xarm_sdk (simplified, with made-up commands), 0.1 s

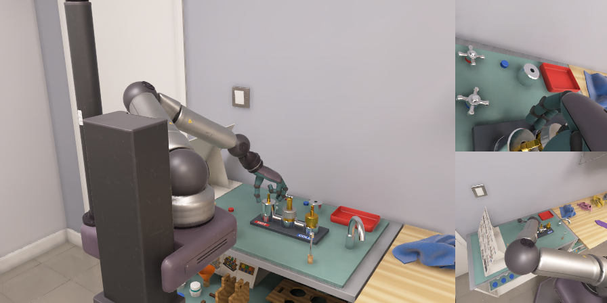R 563 62 106, 0 0 -100, 77 -64 0, 58, tips 15 10 124, 23 83 126, 6 84 125, -10 41 64, -21 39 58. Base. Camera -608 -609 724, 77 56 -32, 58 -81 -1
arm.set_servo_cartesian([563.0, 61.8, 105.9, 179.9, 0.2, 50.1])
arm.set_gripper_position(517)
arm.move_thumb(14.8, 10.0, 124.3)
arm.move_index(23.4, 83.4, 125.6)
arm.move_middle(6.4, 83.5, 125.5)
arm.move_ring(-10.0, 41.3, 64.1)
arm.move_little(-21.3, 38.7, 57.9)
base.move(0.0, 0.0, 0.0)

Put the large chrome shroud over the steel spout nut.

arm.set_servo_cartesian([544.8, 68.7, 151.2, 179.9, 0.3, 52.6])
arm.set_gripper_position(580)
arm.move_thumb(14.8, 5.0, 124.3)
arm.move_index(23.4, 88.4, 125.6)
arm.move_middle(6.4, 88.5, 125.5)
arm.move_ring(-10.0, 41.3, 64.4)
arm.move_little(-21.3, 38.4, 59.3)
